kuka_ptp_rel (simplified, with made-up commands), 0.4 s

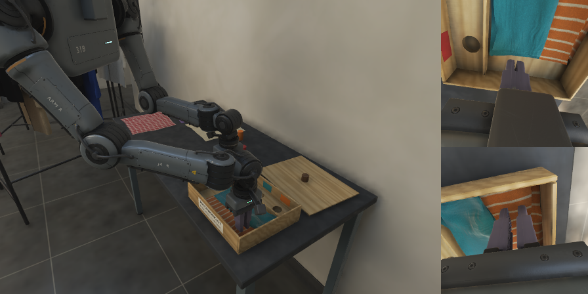R joints 29 -1 -9 56 -30 -83 -97, 566 -150 809, 0 0 -100, -70 -71 0, 13. L joints 15 -7 -24 79 1 -96 -21, 484 42 847, 0 0 -100, -70 -71 0, 2. Torso joints 526. Base. Camera 623 -745 1402, -18 86 -48, 98 21 1

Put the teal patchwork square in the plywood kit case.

R: PTP_REL {A1 -0.62, A2 0.54, A3 -1.20, A4 -2.17, A5 3.84, A6 3.02, A7 -3.15}
L: PTP_REL {A1 0.04, A2 -0.01, A3 0.01, A4 -0.11, A5 0.00, A6 0.08, A7 0.00}
L: GRIP(6.0)
